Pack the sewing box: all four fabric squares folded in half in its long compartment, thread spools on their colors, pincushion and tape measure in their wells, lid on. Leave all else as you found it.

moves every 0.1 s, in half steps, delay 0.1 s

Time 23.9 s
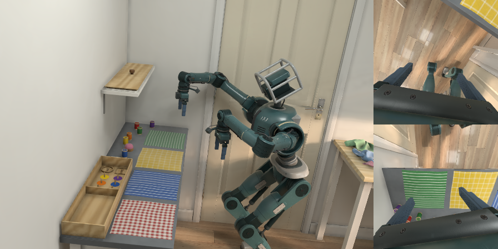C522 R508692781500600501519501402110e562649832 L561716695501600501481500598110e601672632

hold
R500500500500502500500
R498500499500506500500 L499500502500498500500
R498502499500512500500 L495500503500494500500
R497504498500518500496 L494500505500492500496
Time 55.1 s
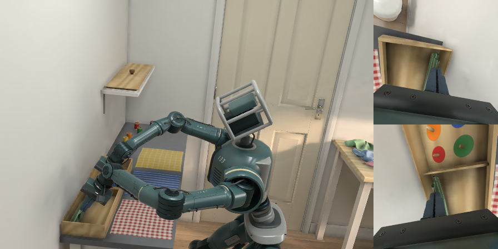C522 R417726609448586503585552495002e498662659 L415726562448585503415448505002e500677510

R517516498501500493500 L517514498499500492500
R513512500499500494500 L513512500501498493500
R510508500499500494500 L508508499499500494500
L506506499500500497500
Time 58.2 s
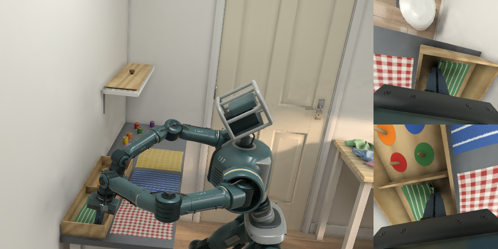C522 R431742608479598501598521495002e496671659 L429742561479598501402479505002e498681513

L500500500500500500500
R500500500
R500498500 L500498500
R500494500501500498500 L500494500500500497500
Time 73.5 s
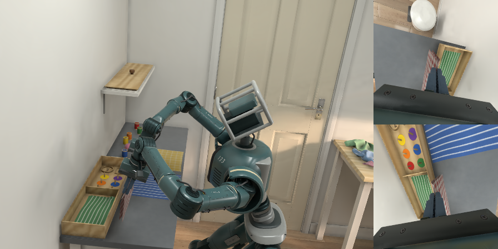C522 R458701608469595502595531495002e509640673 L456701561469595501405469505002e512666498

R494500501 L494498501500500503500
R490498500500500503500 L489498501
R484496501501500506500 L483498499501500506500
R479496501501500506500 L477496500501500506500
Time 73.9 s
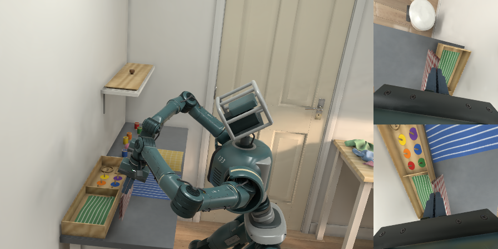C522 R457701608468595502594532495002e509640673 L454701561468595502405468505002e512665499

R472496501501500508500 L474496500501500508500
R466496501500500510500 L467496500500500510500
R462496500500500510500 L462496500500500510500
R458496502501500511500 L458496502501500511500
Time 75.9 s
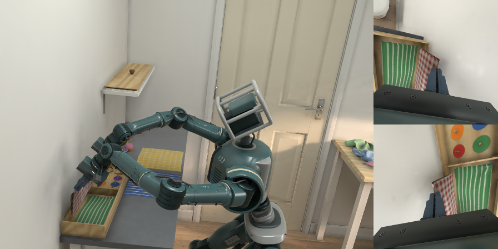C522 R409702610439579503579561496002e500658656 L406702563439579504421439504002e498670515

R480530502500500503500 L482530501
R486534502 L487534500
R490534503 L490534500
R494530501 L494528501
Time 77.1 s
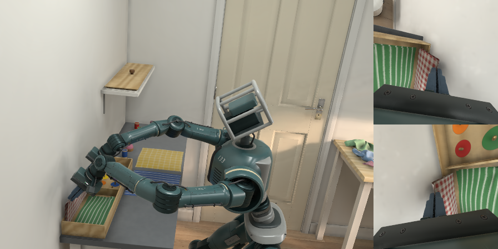C522 R404714610438579503578562496002e498665654 L402714563438579504421438505002e496675517

hold
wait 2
R500502500 L498502499
R500506500 L498504499
R500510500 L500510500
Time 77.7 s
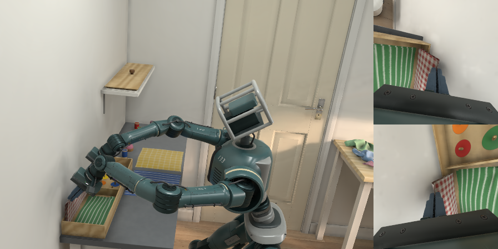C522 R404714610438579503578562496002e498665654 L402714563438579504421438504002e496675517

R500514500 L500514500
R500518500 L501518498
R502520501 L501520498
R507518501501500498500 L506518499
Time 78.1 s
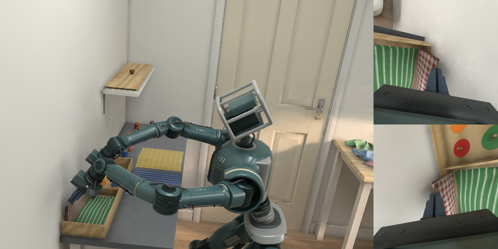C522 R405718610438579503579562496002e497667655 L402718563439579504421438504002e496677516

R512516501500500497500 L513514500500500497500
R523512500499500494500 L522512497499500494500
R528508499499502494500 L530512498499498494500
R532510497499500494500 L531512496499498494500
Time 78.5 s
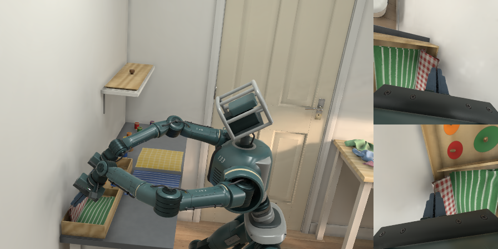C522 R409721610441581503580559495002e497665657 L407721563441581503420441504002e498677514

R530512498501500493500 L530512498499500492500
R526514500501500493500 L527514498499500492500
R524516498499500492500 L524514496499500492500
R522516497500500490500 L522516497499500492500
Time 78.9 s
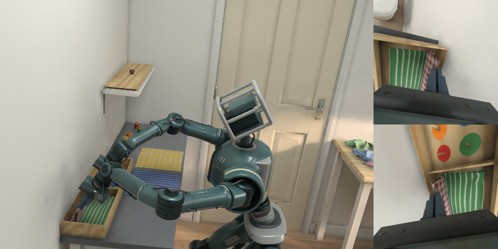C522 R415724609445584503583555496002e497663660 L413724562446584503416445504002e499677511

R521516499500500490500 L521516499499500492500
R521518499500500490500e502498501 L521518499500500490500
R521518499499500489500 L521518499500500490500
R520516498499500489500 L520516498499500489500
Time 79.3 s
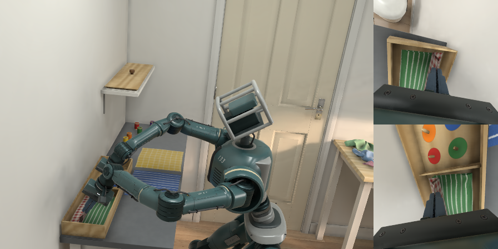C522 R420728609452588503587548496002e497663661 L417728562451587503413451504002e500678510

R518518499499500489500 L518516499499500489500
R517518501500500490500 L516518499499500489500
R518518499499500489500 L517518498500500487500
R517518498500500487500 L517518498500500487500
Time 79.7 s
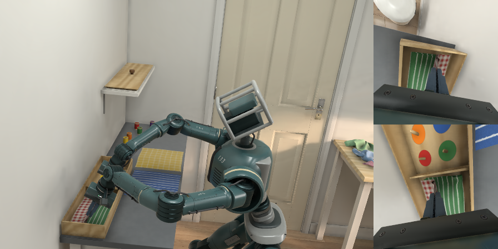C522 R424731609459591502591541495002e497665661 L421731562459591502409459505002e499679510

R516518499500500487500 L516518499499500489500
R514518498500500487500 L514518498497500488500
R516518499500500487500 L516518499498500486500
R516520499499500489500 L517520498500500487500
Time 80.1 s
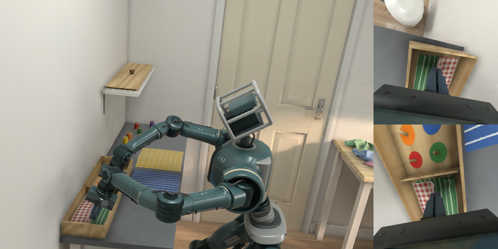C522 R427735609468595502595532495002e496668660 L425735562468595501405468505002e499680511

R516520499499500489500 L516520499499500489500
R513518500499500489500 L511516499499500489500
R511514499500500490500 L511516499500500490500
R508512499501500493500 L508512499501500493500
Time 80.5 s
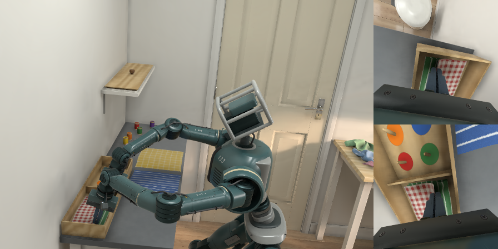C522 R430739609476597501597524495002e496671660 L428739562476597501403476505002e498682512

R507510501499500494500 L506510499499500494500
R504506501 L504506501
R502502501500502497500 L503504500500500497500
R500502500
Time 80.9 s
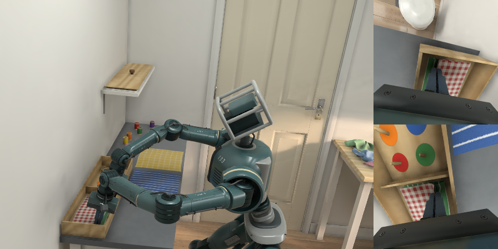C522 R431741609479598501598521494002e496672660 L429741561479598501402479505002e498682513

hold
R500500500
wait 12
R500500500500500500514 L500500500500500500514
hold
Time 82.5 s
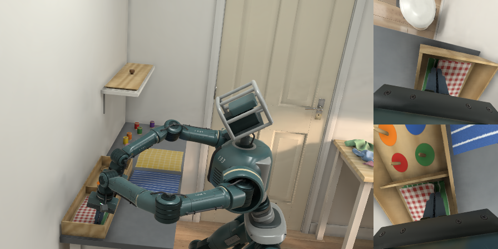C522 R431741609479598501598521494002e495672659 L429741561480598501402480505002e498682513

hold
hold
hold
R500498500 L500498500
R502492501500498497500 L501492498498500499500
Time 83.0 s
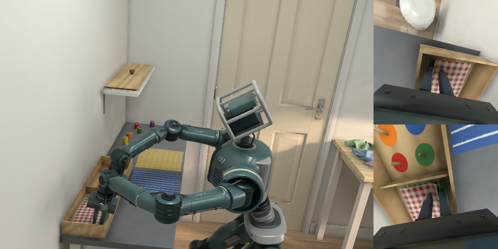C522 R431741609479598501598521494016e496672659 L429741561480598501402480505016e498682513

R503484500499498494500 L503484500500500497500
R503476500499500494500 L503476502499500494500
R504472498499500494500 L504472501499500492500
R504468498501500493500 L504468501499500492500e497478510
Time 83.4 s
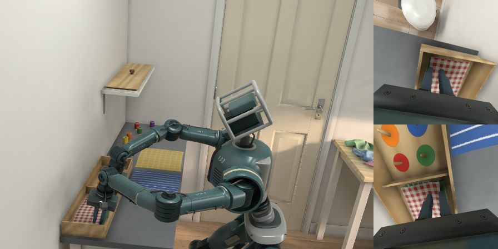C522 R432737609483598501598517495016e496671659 L429737561483598501402483505016e497680514

R506468499501500493500 L504468498501500493500
R506468499499500492500 L506468499501500493500
R504468501 L506468499499500494500
R506468499499500494500 L507468501499500494500
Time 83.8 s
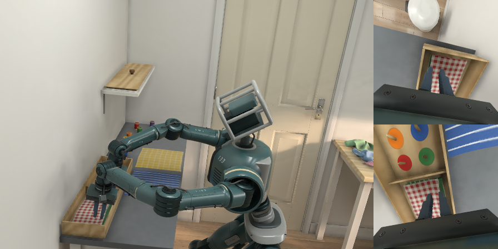C522 R433730608488599501599512495016e496669657 L430730561488599501401488505016e497676516

R507470501499500494500 L507470501499500494500
R508472499499500494500 L506472499499500494500
R506478499499500494500 L506478499499500494500
R504486498 L504486501
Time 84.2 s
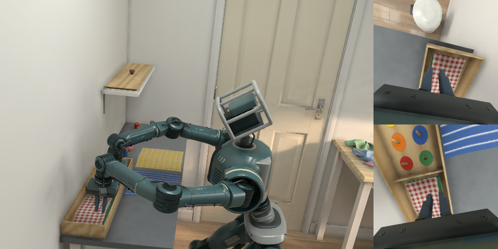C522 R434723608492600500600508495016e497667655 L432723561492600500400492505016e496673517

L500494500
L500498500
R499500502
hold
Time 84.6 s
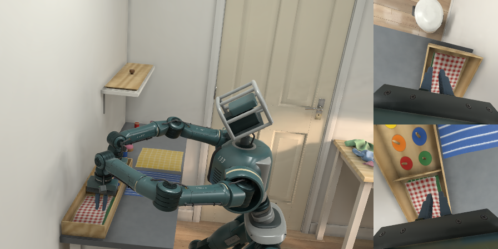C522 R434722608493600500600507495016e497667655 L432722561493600500400493505016e496673517

hold
R503498502 L504500501
R509498505501500498503 L508498503501500498503
R517496508500500497500 L517496508500500497500
R526496512500500497500 L525496514498500496504
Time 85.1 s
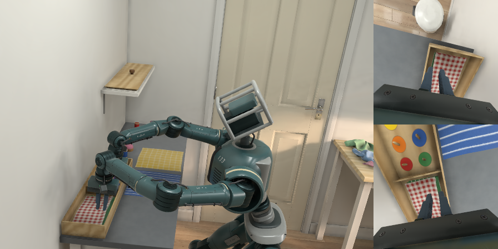C522 R436722609494600501600506495019e497665658 L433722562494600501400494505019e497673517

R534494521499500494500 L535494520499500494500
R543492526501500493504 L545492527501500493503
R551492535501500493500 L551492535499500494500
R555492543499500494503 L555494543499500494503
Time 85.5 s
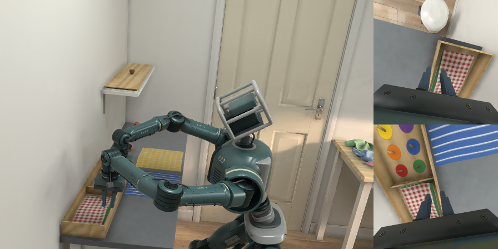C522 R444720614497600501600503495023e498660670 L441720567498600500400498505023e497672516

R555494550498500496500 L555496550
R551498552 L549498554
R548502555 L547502557
R548504563501500498505e530482569 L546504561501500498505
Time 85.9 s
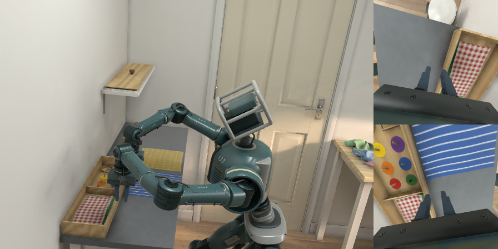C522 R455720625499600500600501495026e503656686 L453720578500600500400500505026e496671518

R545506566 L545504566
R542506566501500498503 L544506567500500500503e487490536
R543506569 L543508569
R541508570500500500503 L541508570500500500503
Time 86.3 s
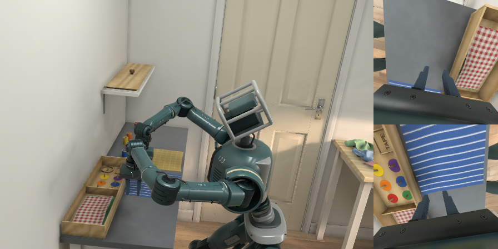C522 R465721640499600500600501495034e510654702 L463721593500600500400500506034e493669526

R537510572 L537510572
R533510571500500497503 L533512571501500498503
R531512570 L531512570
R530514569 L529512571500500500500
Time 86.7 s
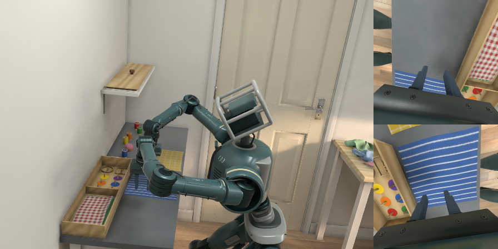C522 R473723656500600500600500495040e520656716 L470723608500600500400500505040e490670538

R527518569 L525516568
R524522567502500501505 L522524566500500500505
R519526560 L519528560
R515528552e533516529 L516528551
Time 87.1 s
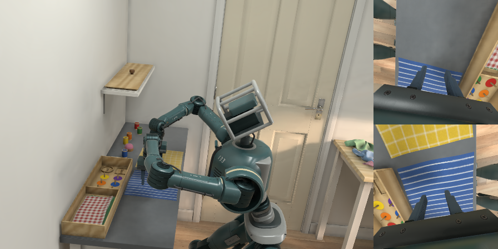C522 R478727670499600500600501495045e530661727 L476727623500600499400500505045e488672551

R511526541 L511526541
R508522532 L507522533
R506516522 L504516521
R503510515 L503510512
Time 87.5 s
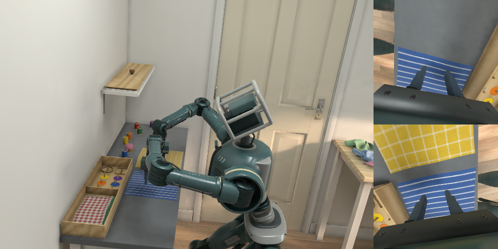C522 R480732679500600500600500495045e534664731 L478732632500600499400500505045e488674558

hold
L500500503
hold
hold
R500504500 L500504500
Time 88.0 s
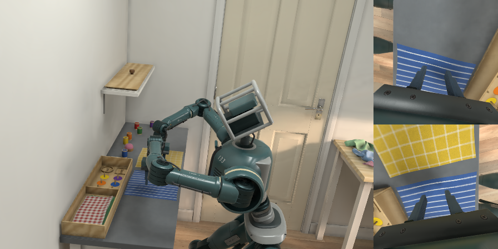C522 R481733680500600500600500495045e535665731 L478733633500600500400500505045e488674559

R500512500 L500512500
R500522500500502500500 L498522499500502500500
R500528500 L497528500
R500530500500502500500 L497530500
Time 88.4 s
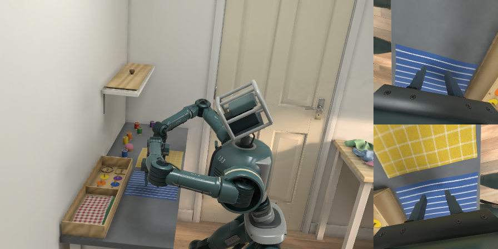C522 R481737680499600500600501494045e534666731 L478737633500600500400500506045e488677559

R500530500 L497530500500502500500
R500528500 L498528499
R500526500500502500500 L498526499
R500524500 L497524500
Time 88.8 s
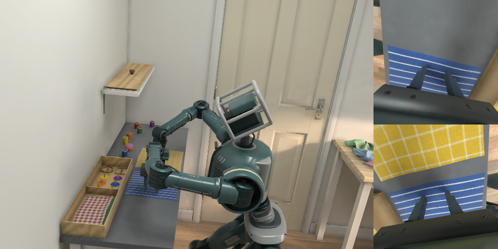C522 R481743680500600500600500493045e533668731 L477743633500600500400500507045e488680559

R500520500 L497520500500502500500
R500514500 L500514500
L500506500
R498508499
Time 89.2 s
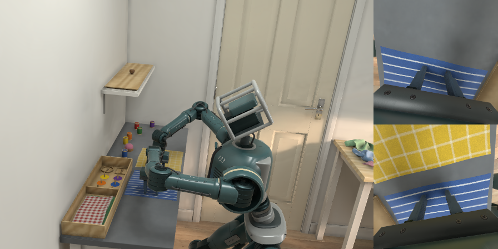C522 R481746680500600500600500492045e532669731 L477746633500600500400500508044e488681560

L500506500
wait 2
R500508500500500500490 L500506500500500500490
R500508500500500500490 L500506500500500500490
R500508500500502500490 L498506499500500500490
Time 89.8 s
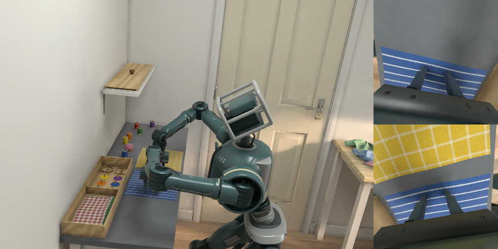C522 R481746680500600500600500493036e532669731 L477746633501600500400501508036e488681559

R500508500500502500490 L498506499500500500490
R500508500500500500490 L498506499499500502490
R500508500500500500490 L498506499499498502490
R499508502500500500490 L498506499500498500490
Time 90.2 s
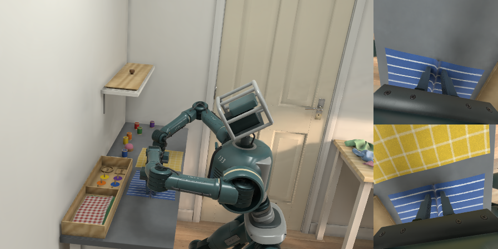C522 R481746680500600500600500492018e532669731 L477746633500600500400500508022e488681559

R499508502500500500491 L496506499500500500491
R499508502500500500493 L496506499500500500492
R499508502500500500495
hold
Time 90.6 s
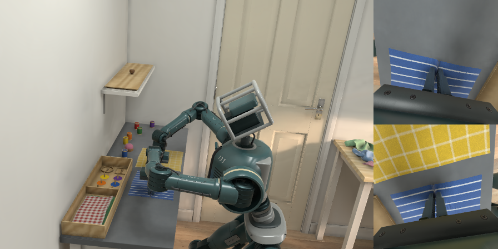C522 R481746680500600500600500492002e532669731 L477746633500600500400500508008e488681559

L498506499499500502495
hold
hold
hold
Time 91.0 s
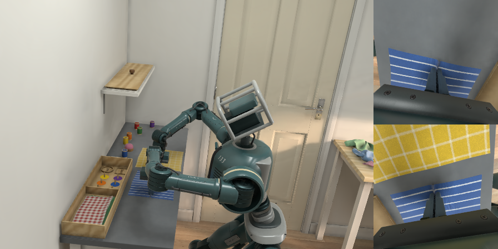C522 R481746680500600500600500492002e532669731 L477746633500600500400500508002e488681559

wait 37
R499506502 L498502499
R499502502 L498500499
R499496502 L498492499
R500486500 L500484500
R500476500e506486499 L500476500
R500470500e506484499 L500470500e502478501
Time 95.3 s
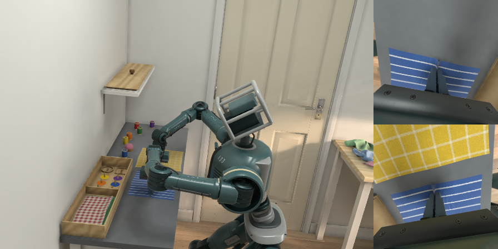C522 R481744680500600500600500492002e533668731 L477744633500600500400500508002e488680559

R500464500e507486501 L500464500
R500460500e507486501 L502460501
R500454500e508484499 L500454500
R500446500 L500446500
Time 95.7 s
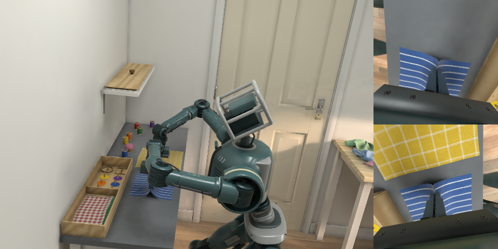C522 R481735680500600500600500492002e534664731 L477735633500600500400500508002e488674559

R500442500 L500442500
R498438499 L500438500
R495434494500498500500 L499434494500498500500
R491434488500496503500 L496434489500498503500
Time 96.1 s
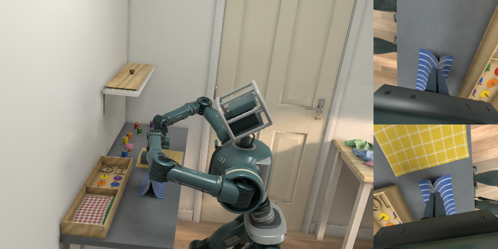C522 R480722680500600500600500492002e536660730 L477722633500600500400500508002e490668558

R491438485499496504500 L494440485499498504500
R489446481499498504500 L492446481499496504500
R487458475501498506500 L490456474501498506500
R486470466502500507500e486472479 L489468466501500506500
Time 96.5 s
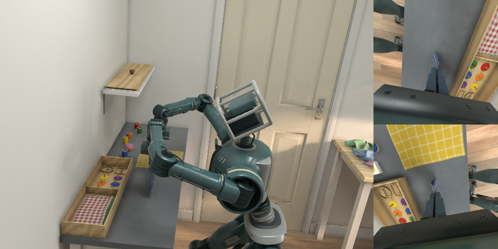C522 R478709676496600500600504494002e535656727 L475709629496600500400496505002e491661555

R484474455501500508500 L486474456499500507500
R483476446500500510500 L483478446500500510500
R481480437500500510500 L481480437501500511500
R479482436500500510500 L479482436500500510500
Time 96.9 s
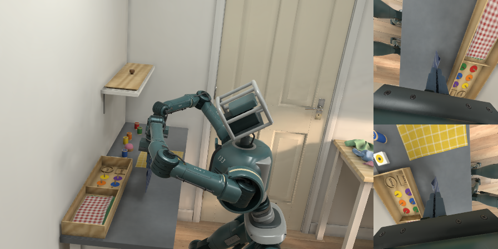C522 R475704666490599501599510495002e530650721 L472704619490599501401490505002e492659543

R479486436500500510500 L479486436500500510500
R478490437500500510500 L478490437500500510500
R478492440501500508500 L478492440501500508500
R477492442501500508500 L477492442499500507500
